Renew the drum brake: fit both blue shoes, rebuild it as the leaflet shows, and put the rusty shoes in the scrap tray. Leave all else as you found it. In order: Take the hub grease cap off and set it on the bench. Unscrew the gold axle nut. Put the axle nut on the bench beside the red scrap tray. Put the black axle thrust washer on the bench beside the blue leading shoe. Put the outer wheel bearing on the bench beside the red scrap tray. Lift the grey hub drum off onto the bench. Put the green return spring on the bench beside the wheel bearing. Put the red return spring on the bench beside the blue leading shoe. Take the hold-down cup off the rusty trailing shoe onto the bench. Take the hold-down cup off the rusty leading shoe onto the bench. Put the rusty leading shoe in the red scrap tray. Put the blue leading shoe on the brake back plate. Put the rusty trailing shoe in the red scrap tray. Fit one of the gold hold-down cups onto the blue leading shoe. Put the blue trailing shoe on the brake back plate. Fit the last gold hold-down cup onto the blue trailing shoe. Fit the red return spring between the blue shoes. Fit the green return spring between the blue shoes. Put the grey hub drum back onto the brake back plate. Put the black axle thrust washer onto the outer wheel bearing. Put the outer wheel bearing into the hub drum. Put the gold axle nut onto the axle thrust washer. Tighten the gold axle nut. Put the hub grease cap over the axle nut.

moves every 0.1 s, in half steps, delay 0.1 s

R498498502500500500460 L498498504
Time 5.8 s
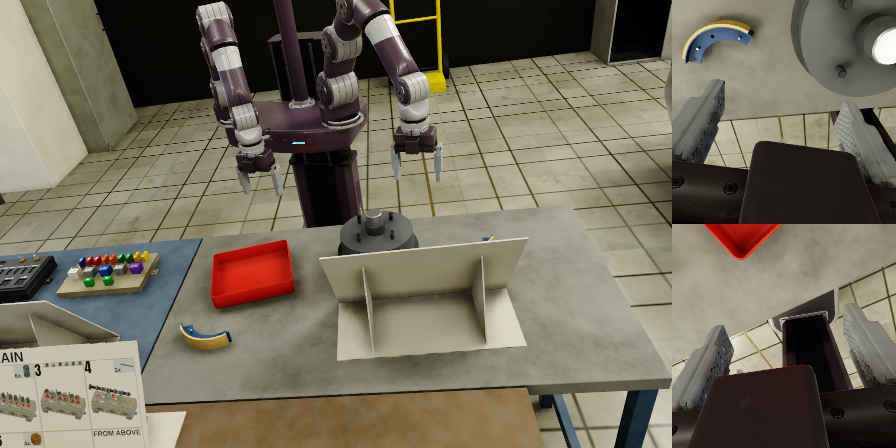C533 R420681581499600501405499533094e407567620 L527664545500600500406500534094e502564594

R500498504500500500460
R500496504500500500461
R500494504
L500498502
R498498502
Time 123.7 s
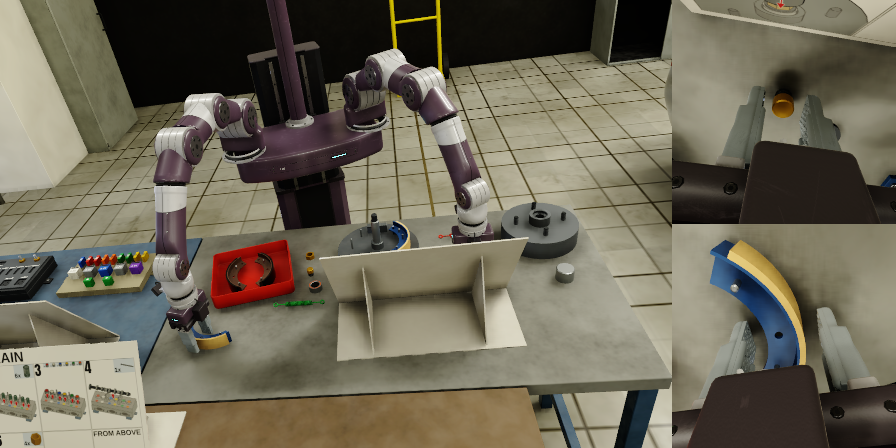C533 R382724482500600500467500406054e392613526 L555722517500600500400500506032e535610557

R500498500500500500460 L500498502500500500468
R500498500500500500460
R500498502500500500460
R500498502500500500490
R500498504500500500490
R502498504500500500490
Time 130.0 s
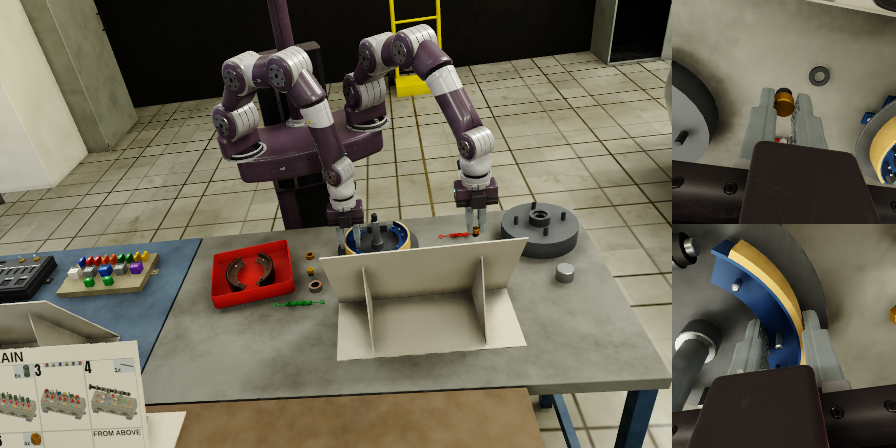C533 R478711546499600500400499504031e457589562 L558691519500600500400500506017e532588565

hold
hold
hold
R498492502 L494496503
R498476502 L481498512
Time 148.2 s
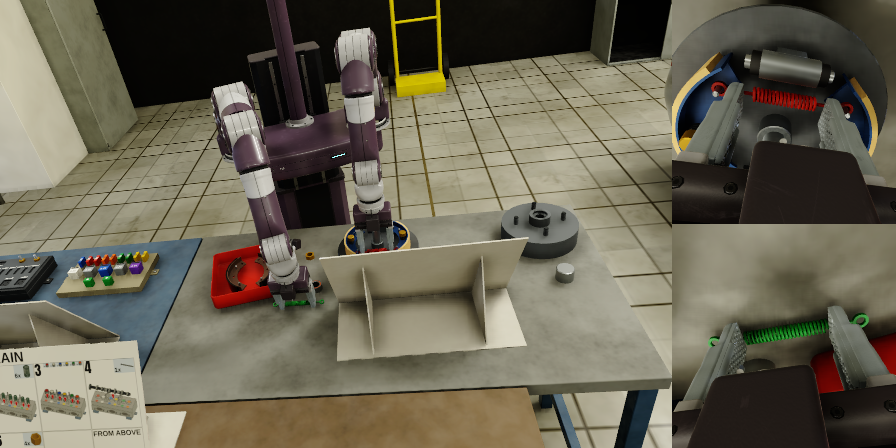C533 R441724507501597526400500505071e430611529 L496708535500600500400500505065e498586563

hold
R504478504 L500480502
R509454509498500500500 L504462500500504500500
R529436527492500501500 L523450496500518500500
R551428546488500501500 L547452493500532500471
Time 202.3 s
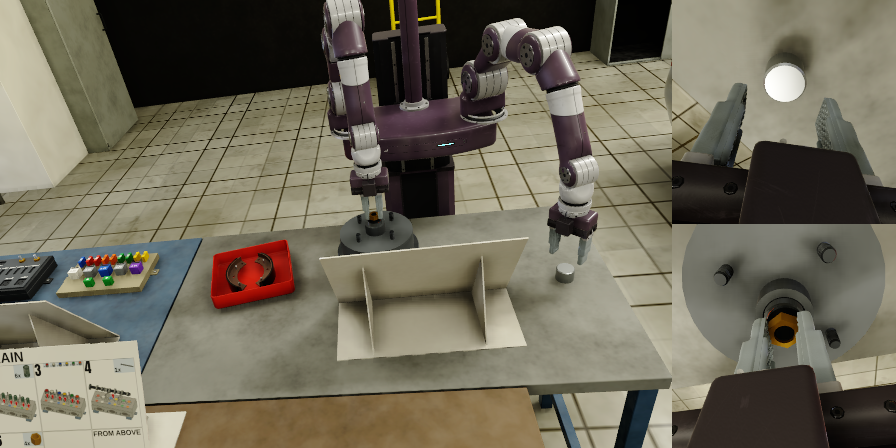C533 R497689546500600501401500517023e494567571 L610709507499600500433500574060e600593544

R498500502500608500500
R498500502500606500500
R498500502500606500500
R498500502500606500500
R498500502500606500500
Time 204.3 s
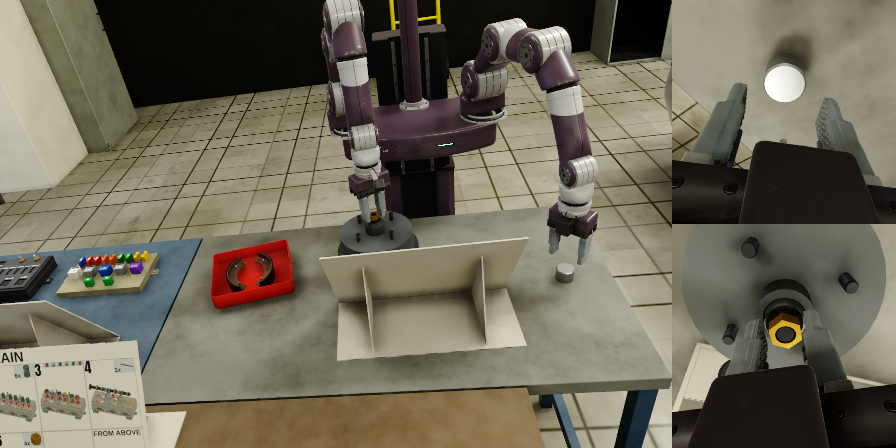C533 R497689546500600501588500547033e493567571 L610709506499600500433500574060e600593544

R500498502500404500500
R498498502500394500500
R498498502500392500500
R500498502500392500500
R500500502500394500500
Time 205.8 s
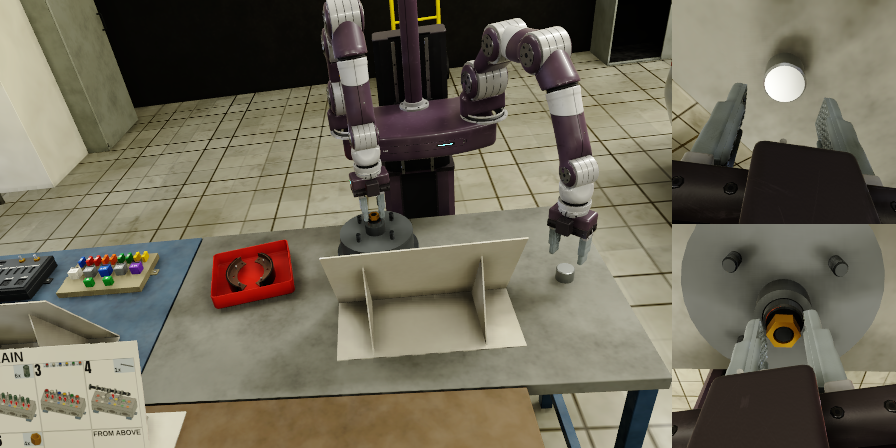C533 R497689546500600501404500473033e494567571 L610709507499600500433500574060e600593544

R500500502500394500500
R498498502500394500500
R498498502500392500500
R498498502500392500500
R500498502500394500500
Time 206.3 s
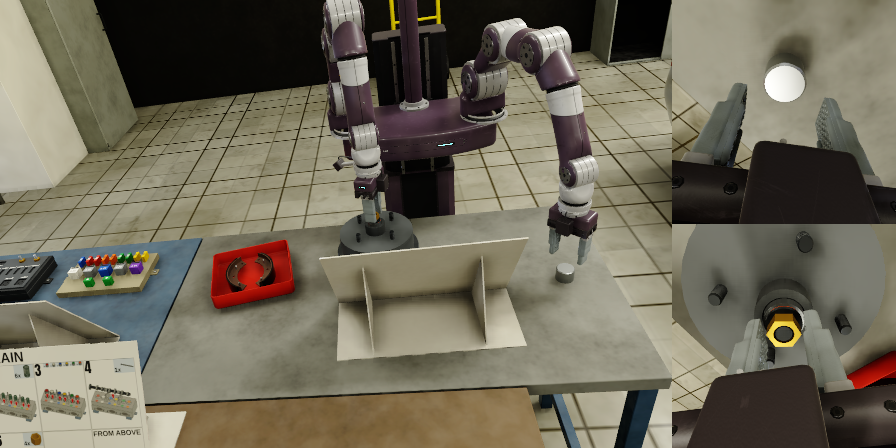C533 R497689546499600501472501404033e494567571 L610709507499600500433500574060e600593544

R500500502500394500500
R500500502500394500500
R498498502500392498500
R498498502500394498500
R500498502498418500500
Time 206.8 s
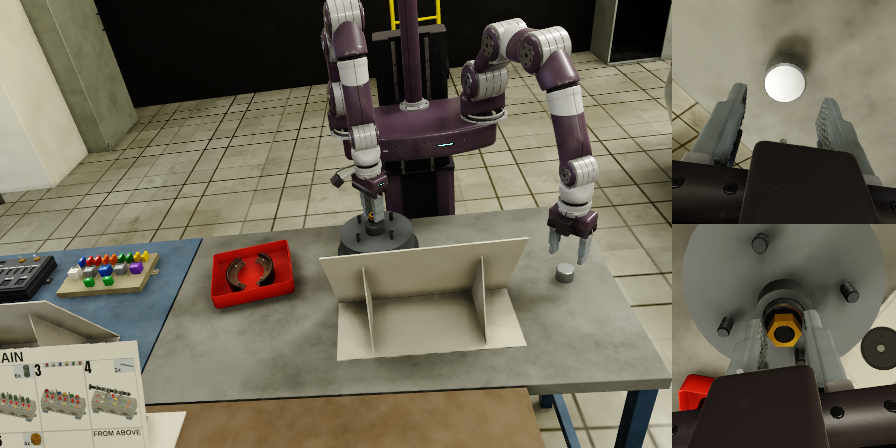C533 R497689546500600501566501425033e494567571 L610709507499600500433500574060e600593544

R500498502498460500500
hold
hold
R498500502500500500467
hold
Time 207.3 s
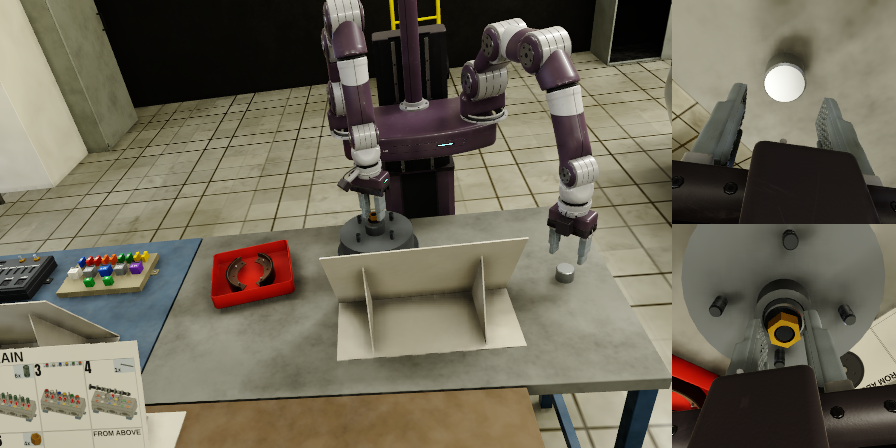C533 R497689546500600501584501446023e494567571 L610709507499600500433500574060e600593544

hold
hold
R498500502500526500500
R498500502500568500500
R498500502500596500500
R498500502500606500500
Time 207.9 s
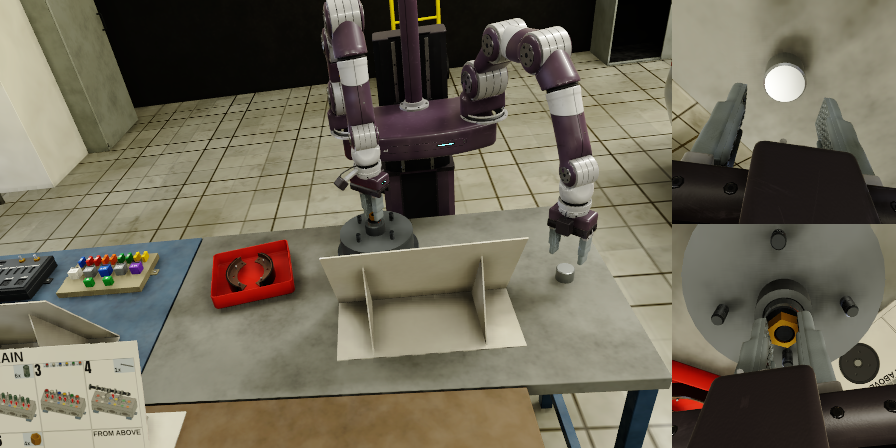C533 R497689546500600501569501428023e494567571 L610709507499600500433500574060e600593544

R500500502500608500500
R500500502500606500500
R500500502500606500500
R500500502500606500500
R498500502500606500500
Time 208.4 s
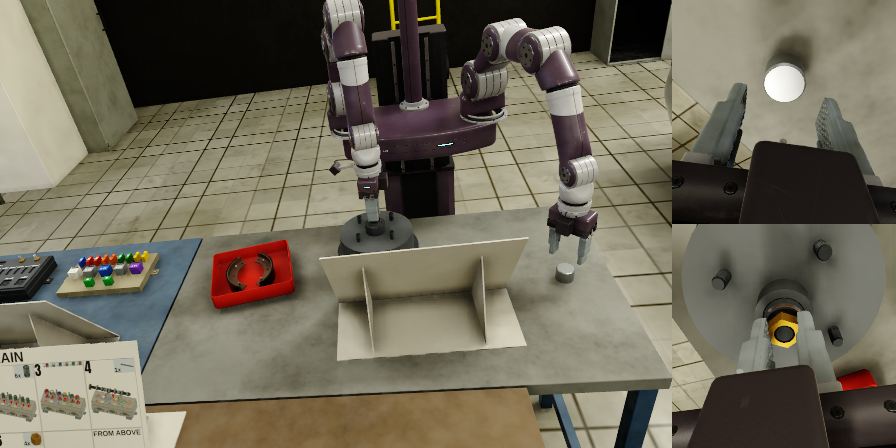C533 R497689546500600501476500403023e494567571 L610709507499600500433500574060e600593544

R498500502500606500500
R498500502500608500500
R498500500500606500500
R498500500500606500500
R498500500500608500500
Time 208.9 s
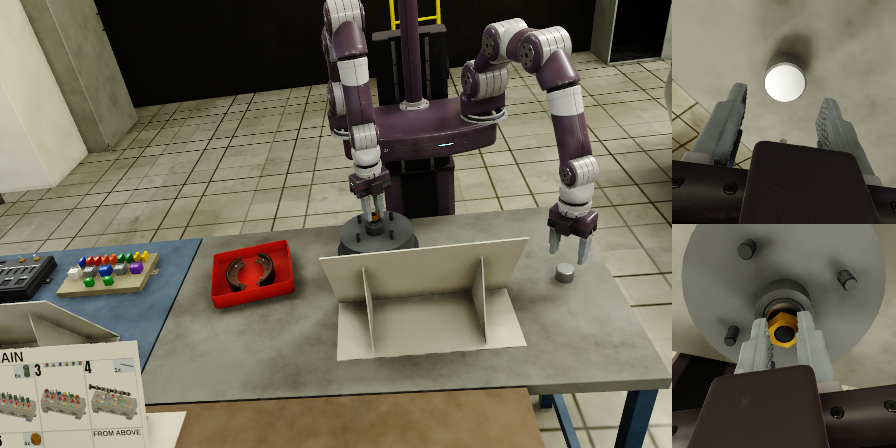C533 R497689546500600501405500467023e494567571 L610709507499600500433500574060e600593544

R498500500500608500500
R498500500500606500500
R498500500500606500500
R498500502500608500500
R498500502500606500500
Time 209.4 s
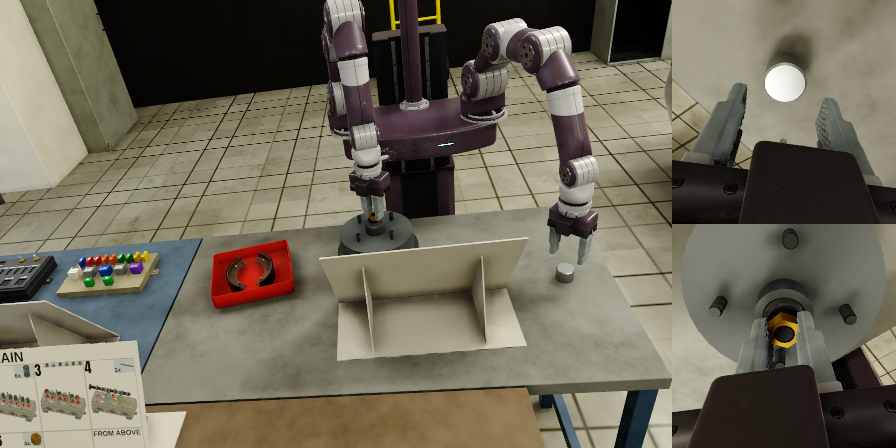C533 R497689546500600501422499563023e494567571 L610709507499600500433500574060e600594544

R498500502500608500500
R498500502500606500500
R498500502500606500500
R498500502500608500500
R498500502500606500500
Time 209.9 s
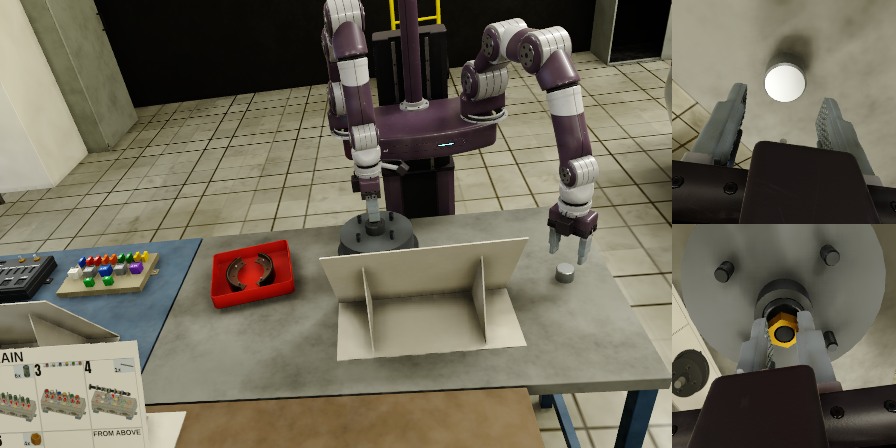C533 R497689546500600501511499599023e494567571 L610709507499600500433500574060e600593544

R498500502500606500500
R498500502500608500500
R498500502500582500500
R498500502500540500500
hold
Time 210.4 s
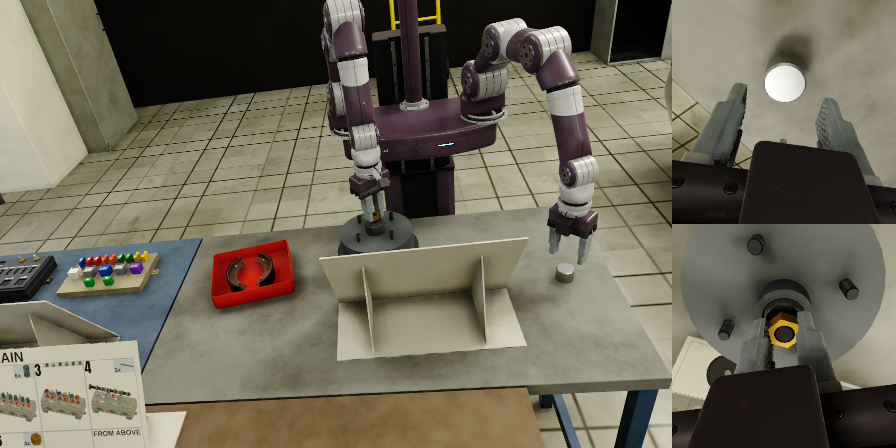C533 R497689546500600501588500547023e494567571 L610709507499600500433500574060e600593544

hold
R498500502500500500510
hold
hold
hold
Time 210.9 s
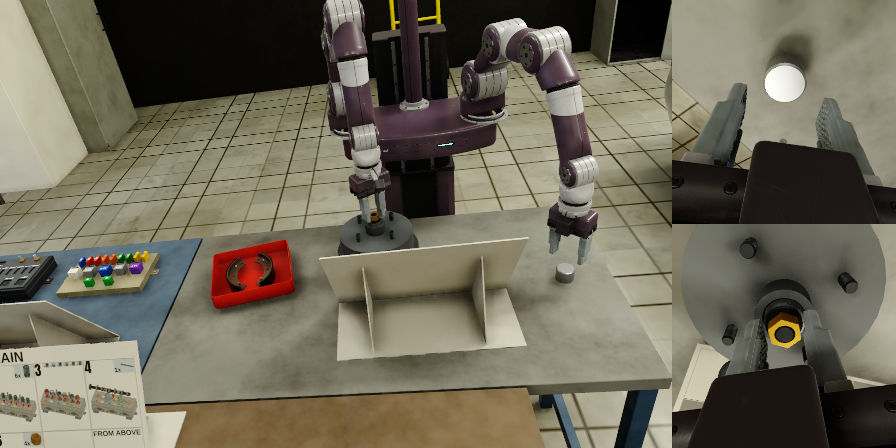C533 R497690546500600501589500545033e494567570 L610709507499600500433500574060e600593544

R500498504500492500500
R500498504500454500500
R498498502500414500500
R498498502500396500500
R500500502500394500500
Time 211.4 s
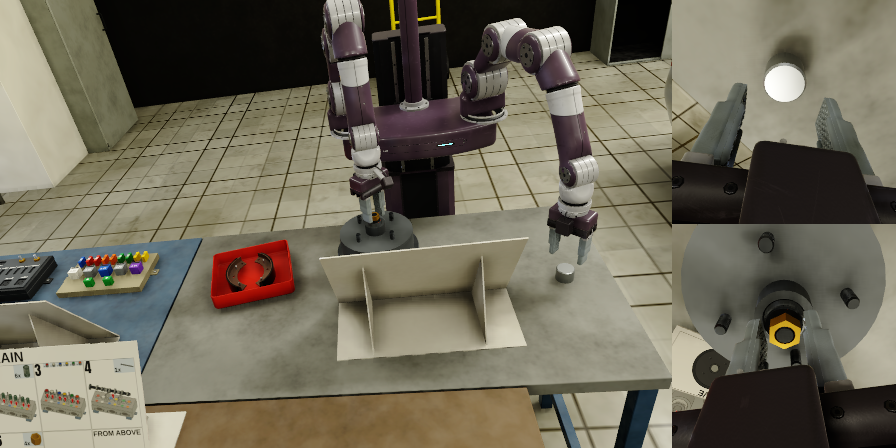C533 R497689546500600501570500572033e494567571 L610709507499600500433500574060e600593544

R500500502500394498500
R500498502500392498500
R498498502500394500500
R498498502500394500500
R500498502500394500500
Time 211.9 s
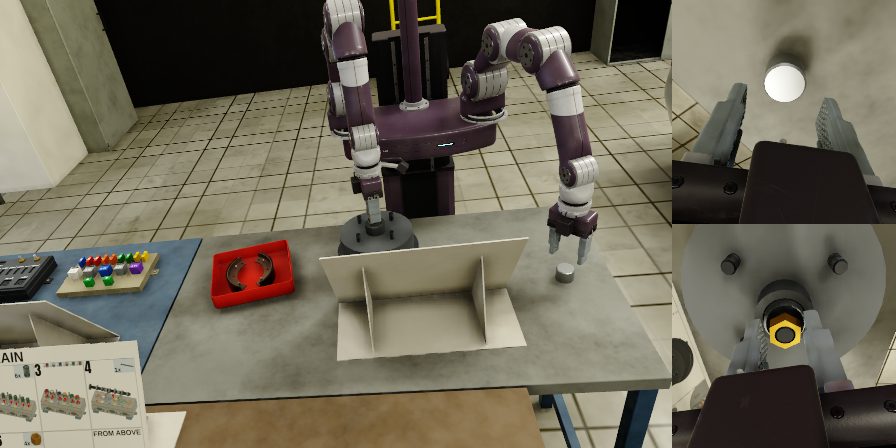C533 R497689546500600501477499597033e494567571 L610709507499600500433500574060e600593544

R500500502500394500500
R498500504500392500500
R498498502500392500500
R500498502500392500500
R500500502500394500500
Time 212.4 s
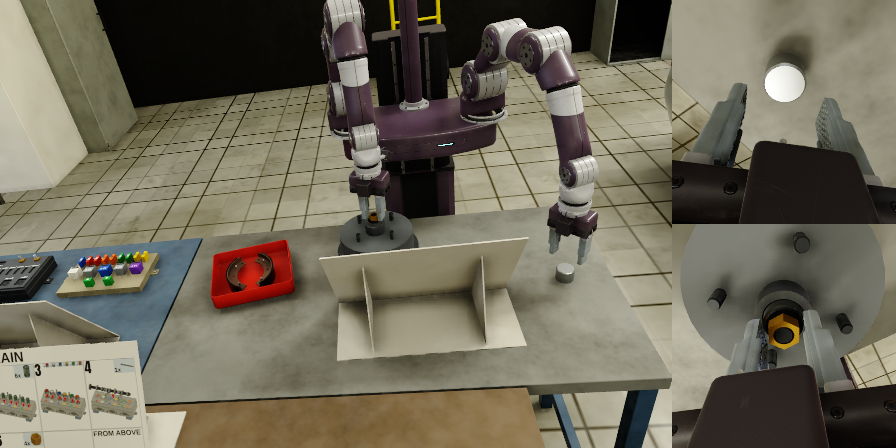C533 R497689546499600501405499532033e494567571 L610709507499600500433500574060e600593544

R498500502500394500500
R498498502500394500500
R500498502500394500500
R500498502500392500500
R498498502500394500500
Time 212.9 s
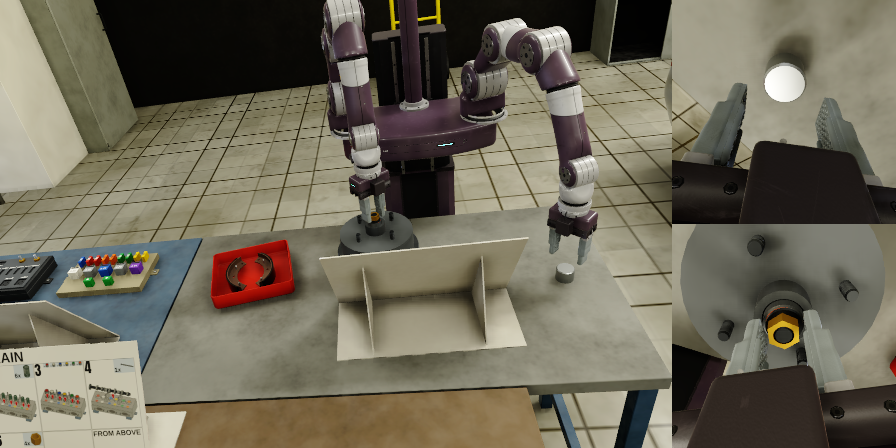C533 R497689546500600500422500437033e494567571 L610709507499600500433500574060e600593544

R498498502500394500500
R500500502500394500500
R500500502500394500500
R498498502500394500500
R498498502500394500500
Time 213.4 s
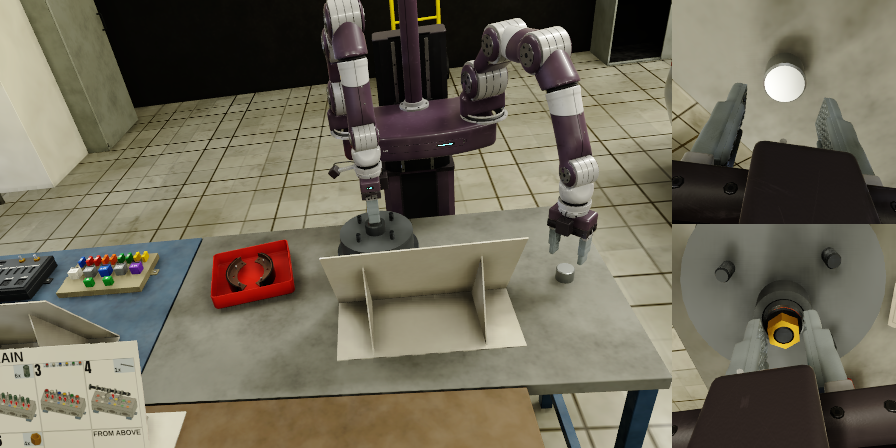C533 R497690546500600501521501402033e494567570 L610709507499600500433500574060e600593544

R500498502500394500500
R500498502500400500500
R500498502500438500500
R498500504500478498500
hold
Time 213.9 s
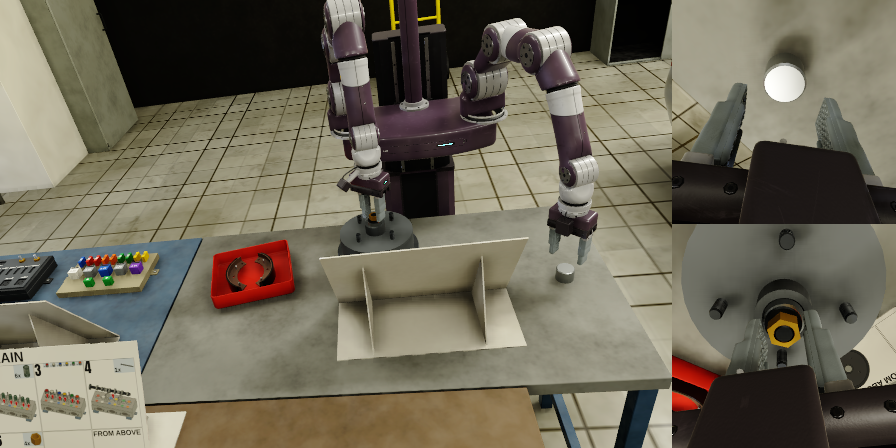C533 R497689546499600501583501444033e494567570 L610709507499600500433500574060e600593544

R498498502498500500467
hold
hold
hold
R500498502500508500500
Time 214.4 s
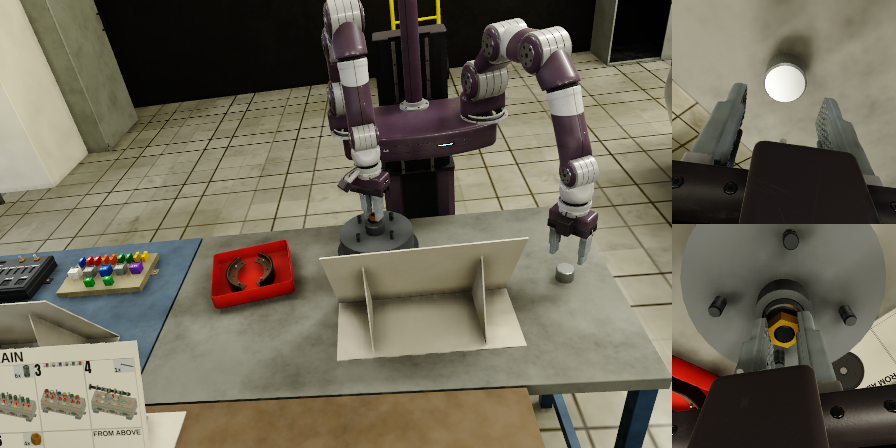C533 R497689546500600501584500446023e494567570 L610709506499600500433500574060e600593544

R500498502500546500500
R500498502500584500500
R500498502500602500500
R500498502500606500500
R500498502500606500500
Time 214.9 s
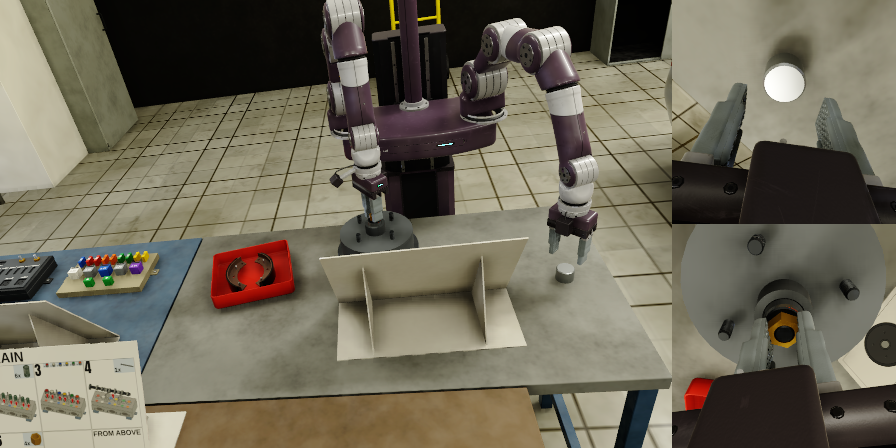C533 R497690546500600501546501411023e494567570 L610709507499600500433500574060e600593544

R500498502500606500500
R500498502500606500500
R500498502500606500500
R500498502500606500500
R500498500500606500500
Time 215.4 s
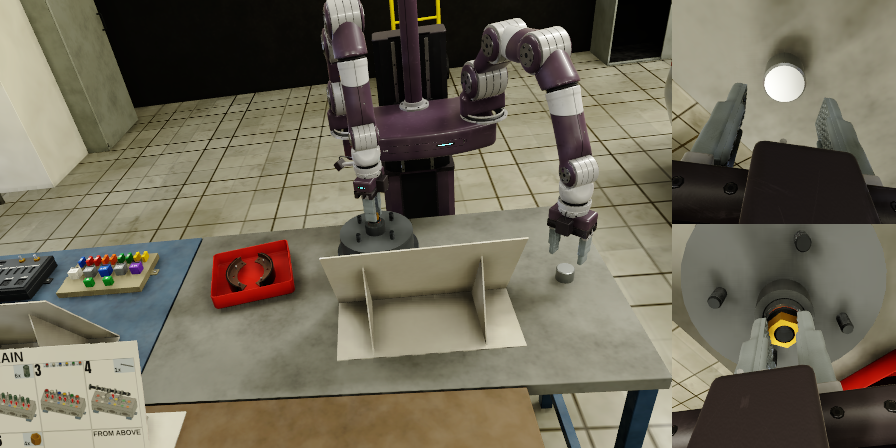C533 R497690546500600501450500413023e494567570 L610709507499600500433500574060e600593544

R500498500500606500500
R498498500500606500500
R498498500500606500500
R498498500500606500500
R498498500500606500500
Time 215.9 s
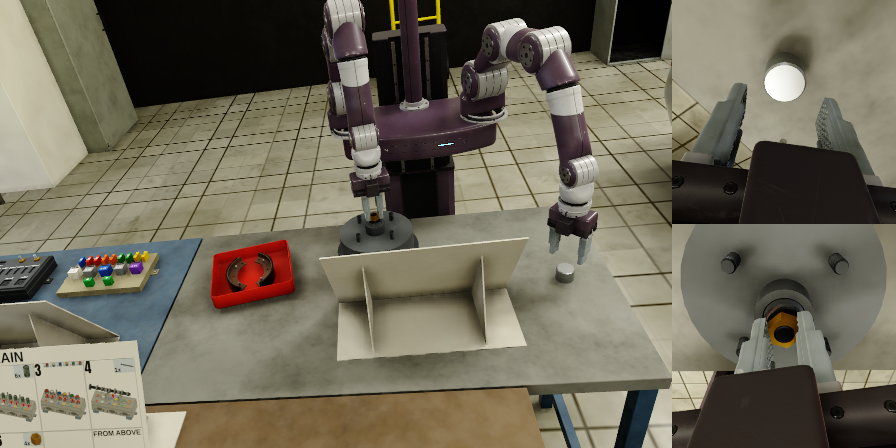C533 R497690546500600501400500495023e494567570 L610709507499600500433500574060e600594544

R498498500500606500500
R498498500500606500500
R498498500500606500500
R498498500500606500500
R496498502500606500500
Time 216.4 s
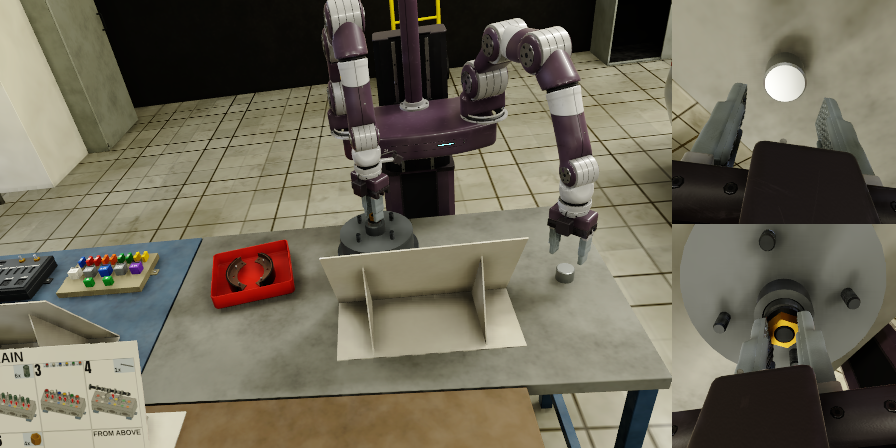C533 R497690546500600501442499581023e494567570 L610709507499600500433500574060e600594544

R496498502500606500500
R496498502500606500500
R496498502500604500500
R496498502500606500500
R496498502500608500500
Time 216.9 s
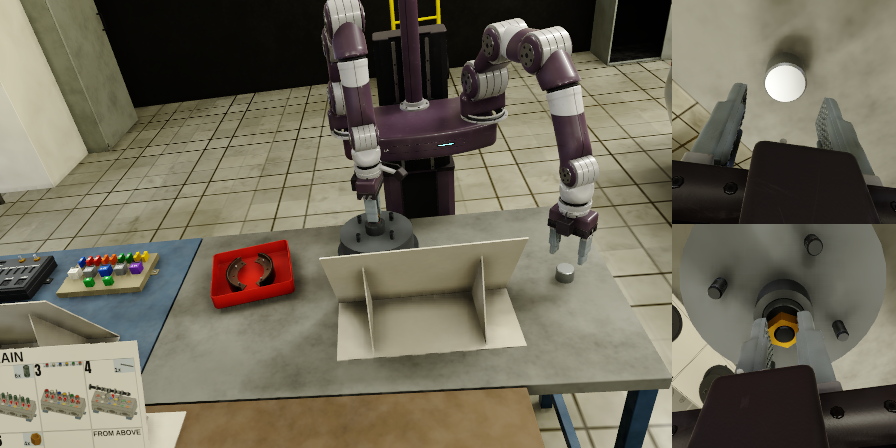C533 R497690546500600501536499593023e494567570 L610709507499600500433500574060e600593544

R498498502500496500500
hold
hold
hold
hold
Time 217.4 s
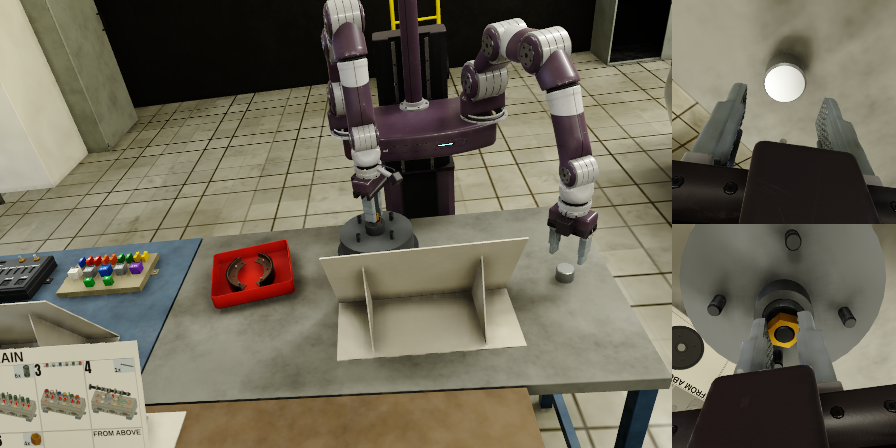C533 R497690546500600501551499586024e494567570 L610709507499600500433500574060e600593544

L498514502
L498532504
L498552504
L498562502
L500552502
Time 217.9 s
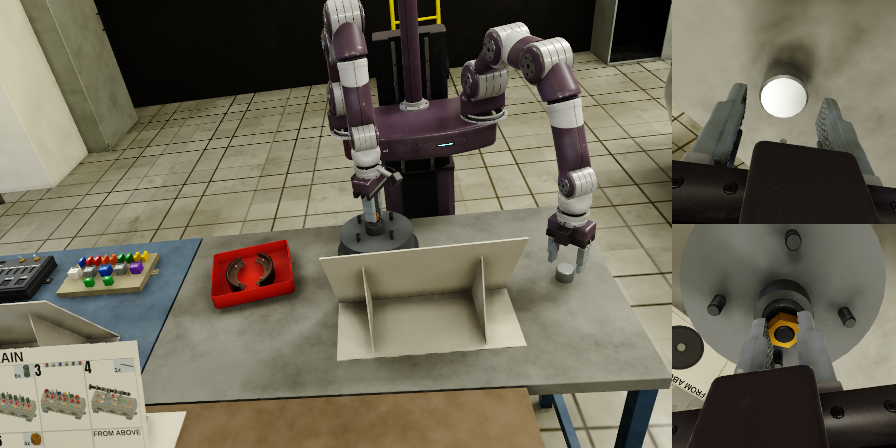C533 R497690546500600501551499586024e494567570 L610718507499600500433499574060e601599542

L500532504
L498512504
hold
hold
R498500502500502500516 L500498502500500500460
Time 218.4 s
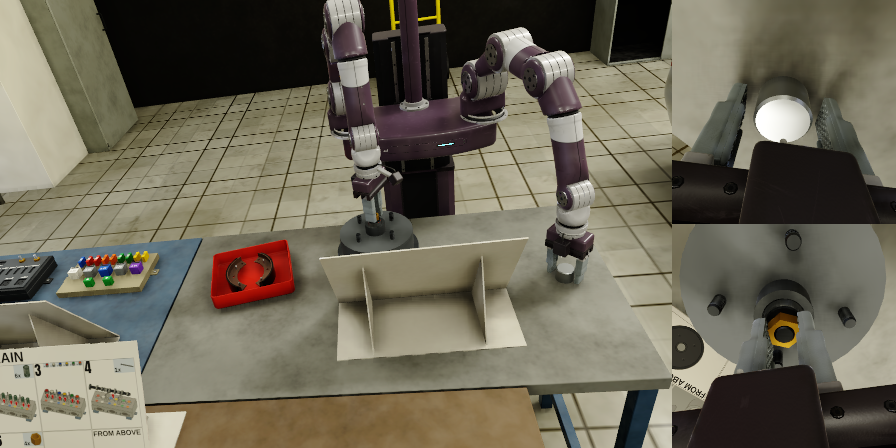C533 R497690546500600501551499586024e494567570 L610724507499600500433500574060e602606540

L500498502500500500460
L498498502500500500460
L498498502500500500490
L500498502500500500490
L500498502498500500490
hold
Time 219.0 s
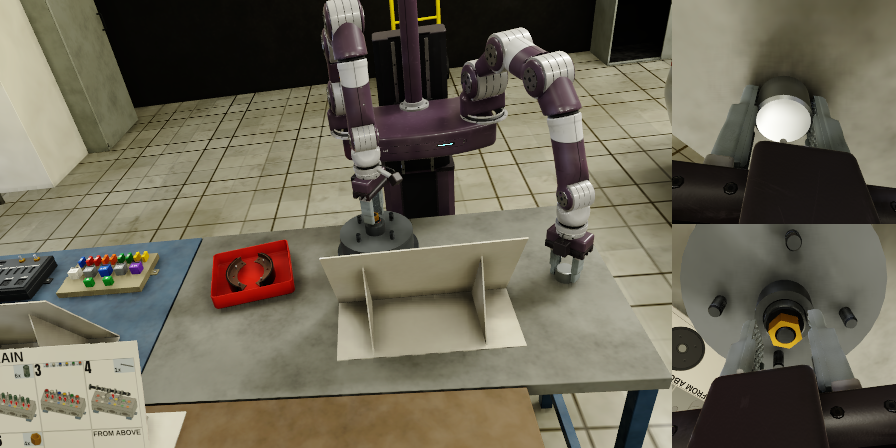C533 R497690546500600501552499585040e494567570 L610724507499600500433499574042e602606540

hold
hold
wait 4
R498498504
hold
hold
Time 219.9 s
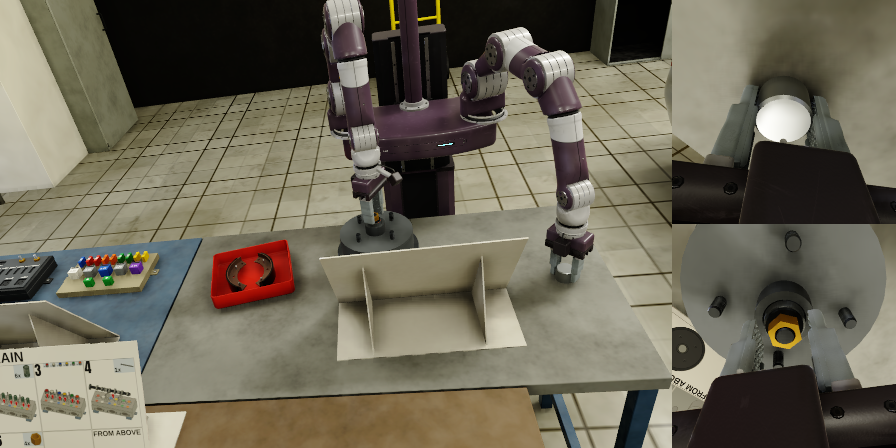C533 R497690546500600501552499585040e494567570 L610724507499600500433500574042e602605540

hold
R496480502 L496482502
R488460503 L489464505
R459452508 L462454514
R426458514 L431454525
R400468516 L412456531
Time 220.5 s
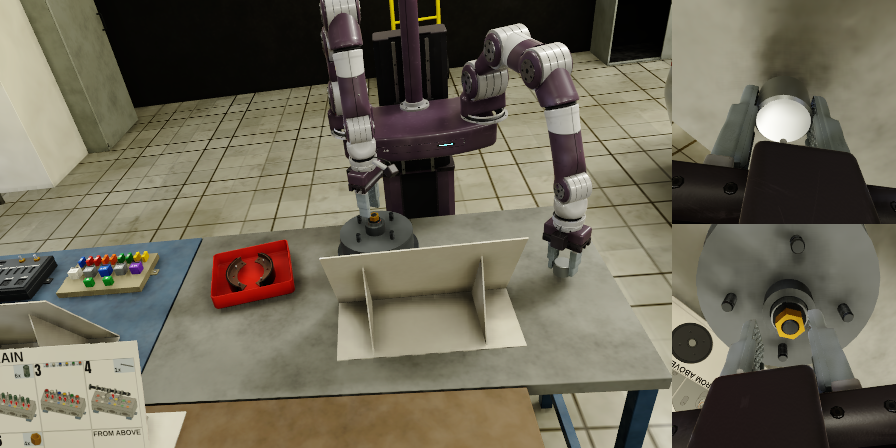C533 R493683546500600501552499585040e491563576 L606718508499600499433500574042e599600542

R390480516 L404458534502500500500
R388486516500500502500 L402462534
R390488516 L404464534
R390488516 L406464534
R389488518 L404464536
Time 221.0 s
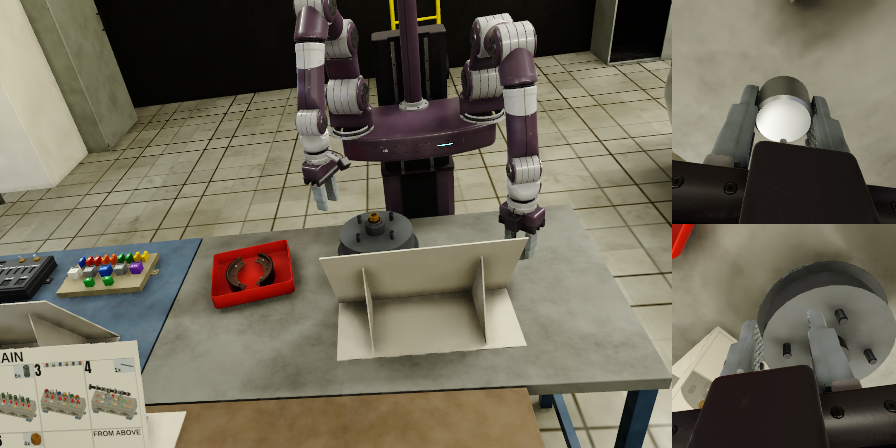C533 R465677550502600500552499586040e477560583 L581707516501600499433501574042e582587547

R387488518 L402464536
R388488516 L404464536502498502500
R390490516 L404464534
R394490517 L404464534
R414490515 L404464534
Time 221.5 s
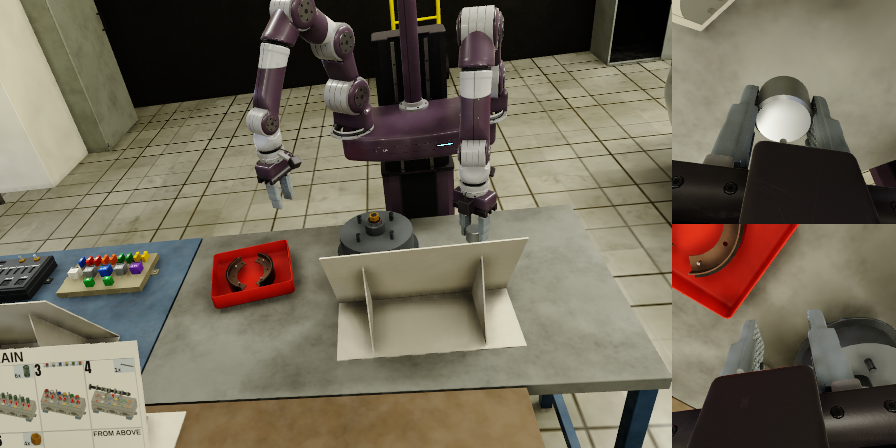C533 R435675554502600500552499586040e463561585 L555698525501600499432501574042e566579556

R438492512500500504500 L404464534
R469496507 L406464536
L406464534
L406464534
L404464534
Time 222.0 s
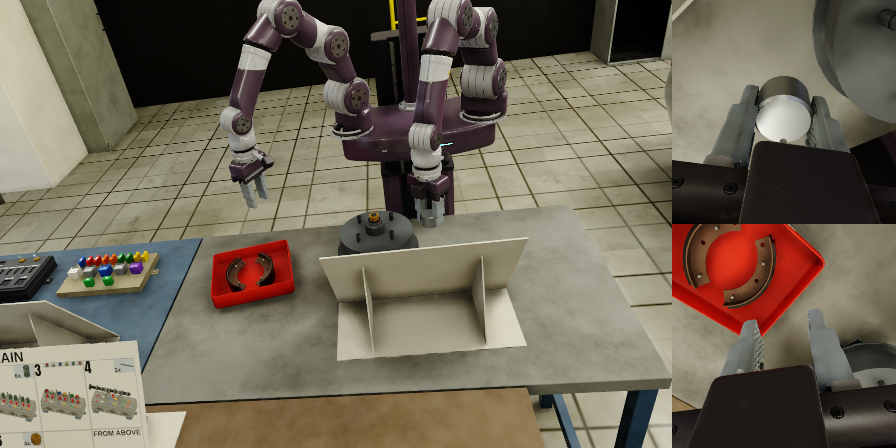C533 R421673556501600500552500586040e456563586 L529688534501600499432501574042e553574566

R502498502 L404466534
L404470534
L408482532
L420496530
L448516519
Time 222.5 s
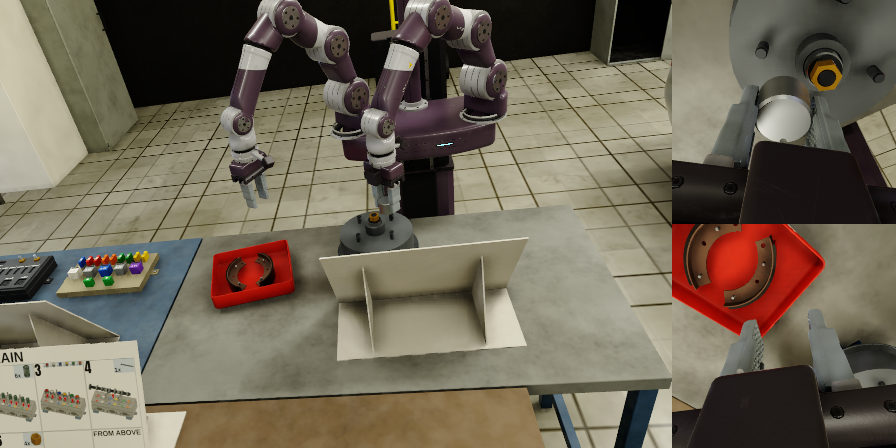C533 R421673556500600500552500586040e456563586 L504681543501600500432501574042e542574574

L475532509
L494524503
hold
L504500502500498500500
hold
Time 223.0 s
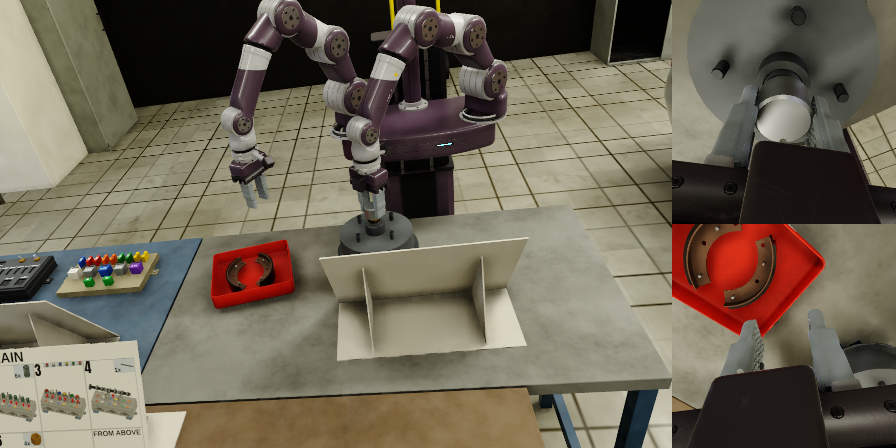C533 R421673556500600500552500586040e456563586 L496686546500600500432500574042e536578574

hold
hold
hold
R504496500
R506496501 L504498500
hold
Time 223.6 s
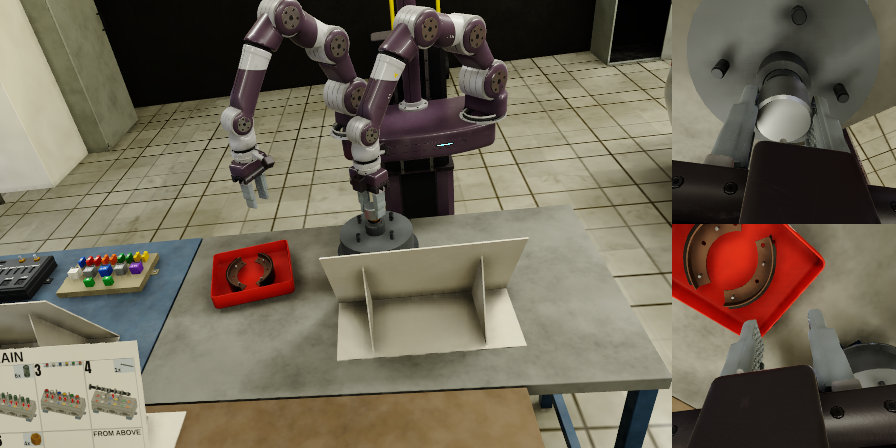C533 R421673556500600500552500586040e457563586 L496686546500600500432500573042e536578574

L504498502
hold
hold
hold
L504500502500500502500
L504504502
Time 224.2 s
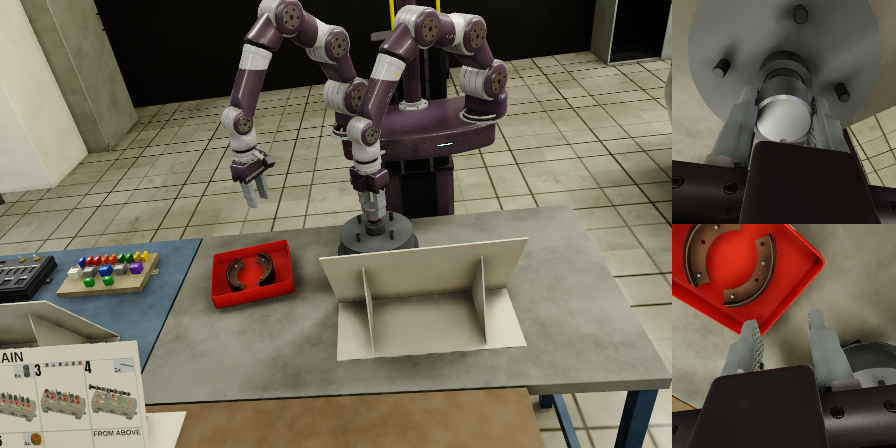C533 R422673556500600500552500586040e457563586 L497686546500600500432500573042e536578574

L504508502
L502508502
L502508502
L502510502
L502510502
